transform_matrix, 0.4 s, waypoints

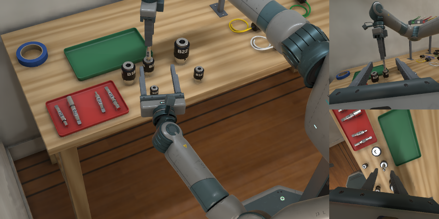R 361 -647 181, 0 0 -100, -52 -86 1, 46. L 414 -479 198, -34 -94 0, -94 34 0, 85. Camera 870 407 1242, -30 -55 -78, -89 45 3
right matrix: 0.856 -0.517 -0.002 0.361 -0.517 -0.856 -0.005 -0.647 0.000 0.005 -1.000 0.181; gripper: 0.046
left matrix: 0.001 -0.941 -0.340 0.414 -0.005 0.340 -0.941 -0.479 1.000 0.003 -0.005 0.198; gripper: 0.085

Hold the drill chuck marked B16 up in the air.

right matrix: 0.856 -0.517 -0.003 0.363 -0.517 -0.856 -0.004 -0.647 0.000 0.005 -1.000 0.168; gripper: 0.038
left matrix: 0.001 -0.940 -0.340 0.414 -0.006 0.340 -0.940 -0.479 1.000 0.003 -0.005 0.199
